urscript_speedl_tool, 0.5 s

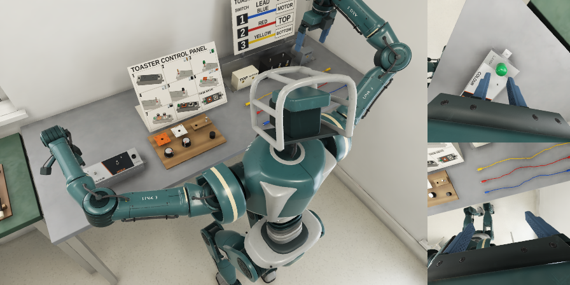R 375 585 936, 0 100 0, 86 0 51, 110. L -471 913 566, 0 100 1, -82 -1 57, 36. Base. Camera 1016, 3 78 62, 100 -4 0

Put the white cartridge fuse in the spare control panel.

speedl(in_tool([0.000, 0.000, 0.000, 0.00, 0.00, 0.00]), a=5) # right
rq_move(0) # right
speedl(in_tool([-0.210, -0.070, -0.014, -0.01, 0.00, 0.16]), a=5) # left
rq_move(195) # left
set_base([0.000, 0.000, 0.000])
